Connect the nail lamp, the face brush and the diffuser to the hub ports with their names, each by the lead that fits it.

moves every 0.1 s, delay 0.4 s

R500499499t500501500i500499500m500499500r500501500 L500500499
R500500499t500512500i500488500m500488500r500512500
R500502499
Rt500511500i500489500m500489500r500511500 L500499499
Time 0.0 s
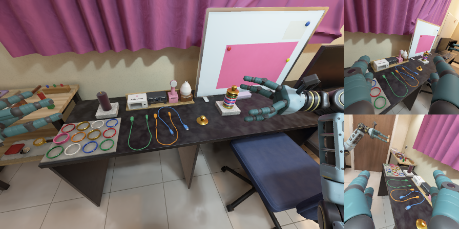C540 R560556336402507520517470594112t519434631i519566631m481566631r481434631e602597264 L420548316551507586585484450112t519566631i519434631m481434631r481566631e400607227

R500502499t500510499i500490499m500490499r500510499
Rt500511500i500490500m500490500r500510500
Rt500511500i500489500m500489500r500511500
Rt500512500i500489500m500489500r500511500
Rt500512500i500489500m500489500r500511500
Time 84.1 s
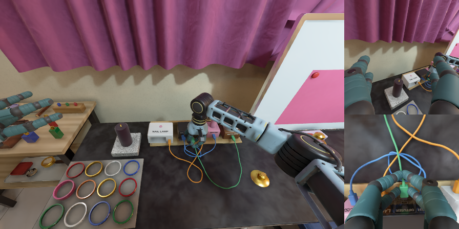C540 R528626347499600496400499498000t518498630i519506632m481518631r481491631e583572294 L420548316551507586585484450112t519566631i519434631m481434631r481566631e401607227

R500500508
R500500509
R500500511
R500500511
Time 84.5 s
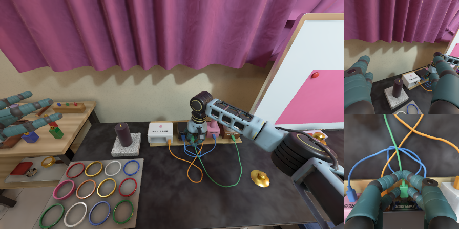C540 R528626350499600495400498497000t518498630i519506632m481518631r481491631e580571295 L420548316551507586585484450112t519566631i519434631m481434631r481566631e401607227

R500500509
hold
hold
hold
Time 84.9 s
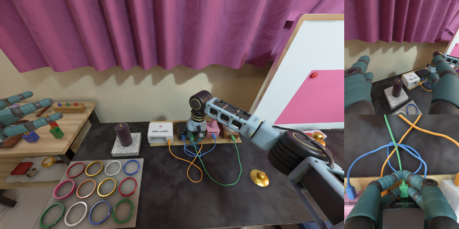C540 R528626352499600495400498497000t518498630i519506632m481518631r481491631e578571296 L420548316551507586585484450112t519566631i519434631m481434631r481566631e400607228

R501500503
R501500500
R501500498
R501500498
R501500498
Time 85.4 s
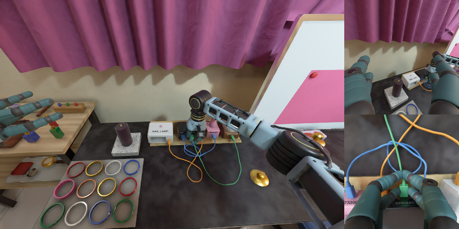C540 R528626353499600495400499497000t518498630i519506632m481518631r481491631e577571297 L420547316551507586585484450112t519566631i519434631m481434631r481566631e400607228

hold
hold
hold
Rt500529478i500456459m500454466r500543463
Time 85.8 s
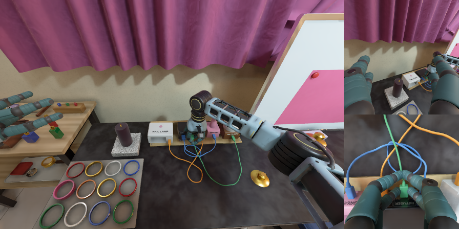C540 R528626351499600496400498498000t518498630i519506632m481518631r481491631e579571296 L420548316551507586585484450112t519566631i519434631m481434631r481566631e400607227

Rt500512491i500474481m500469484r500526483
Rt500491499i500502496m500492497r500500497
Rt500484501i500514499m500501500r500489500
Rt500486501i500515500r500488500
Ri500512502m500501500r500489501
Rr500495501
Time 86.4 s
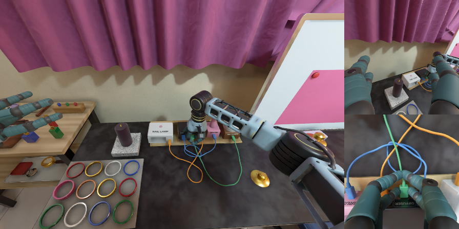C540 R528626351499600496400498498000t518495630i519506631m481519631r481490631e579571295 L420548316551507586585484450112t519566631i519434631m481434631r481566631e401607227

Rr500499500
R501493497r500499501
R501482494
R503469486503500501500t500488500i500512499m500511499r500486500e518488497
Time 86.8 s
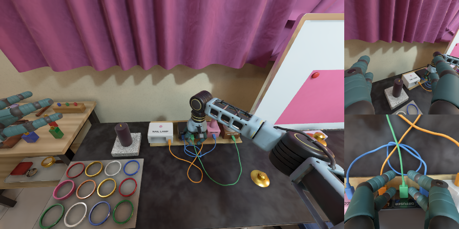C540 R528626351499600496400498497021t518481631i519519631m481521631r481481631e579571295 L420548316551507586585484450112t519566631i519434631m481434631r481566631e401607227

R506460476508500502500t500476500i500524500m500524499r500476500
R510457466514499503500t500467500i500533500m500533500r500467500
R513457458519499504500
R515460453522498504500
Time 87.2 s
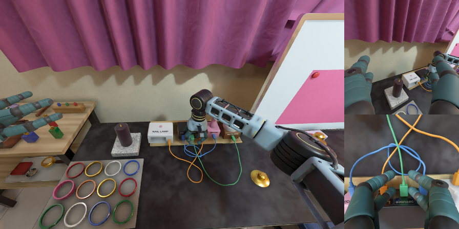C540 R528623350499600496400499498023t518480631i519520631m481521631r481480631e580571295 L420548316551507586585484450112t519566631i519434631m481434631r481566631e401607227

R517463450522498504500i500507499m500506499
R517466450519498504500
R516469453514499503500
R512477463
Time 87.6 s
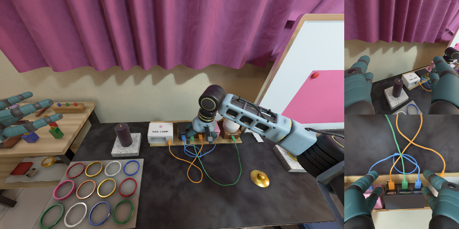C540 R531610340496599513400496496086t518448631i519550632m481551632r481450632e593567291 L420548316551507586585484450112t519566631i519434631m481434631r481566631e401607227

R507486477503500501500
hold
hold
hold
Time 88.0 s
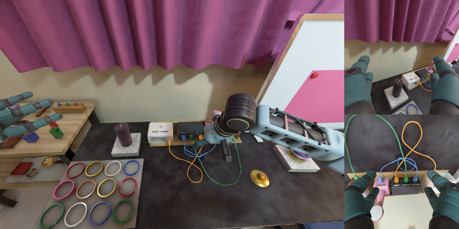C540 R536598325491594534400493493092t518446631i519554631m481554631r481446631e609565280 L420548316551507586585484450112t519566631i519434631m481434631r481566631e401607227

hold
hold
hold
hold
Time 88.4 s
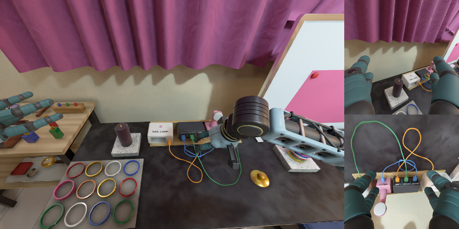C540 R537596321491593535400493493092t518446631i519554631m481554631r481446631e612563276 L420548316551507586585484450112t519566631i519434631m481434631r481566631e401607227

hold
hold
hold
hold
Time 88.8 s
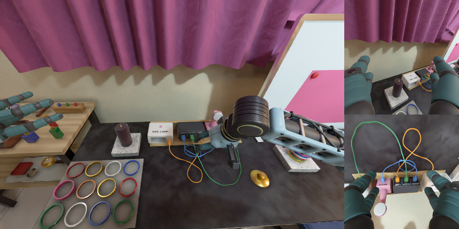C540 R537596321491593535400493493092t518446631i519554631m481554631r481446631e612563276 L420548316551507586585484450112t519566631i519434631m481434631r481566631e401607227

hold
hold
hold
hold
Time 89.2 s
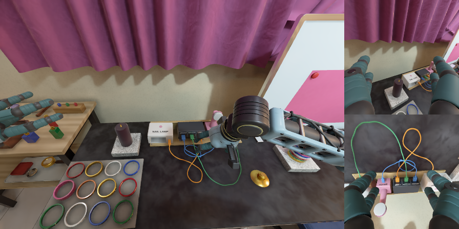C540 R537596321491593535400493493092t518446631i519554631m481554631r481446631e612563276 L420548316551507586585484450112t519566631i519434631m481434631r481566631e401607227

done
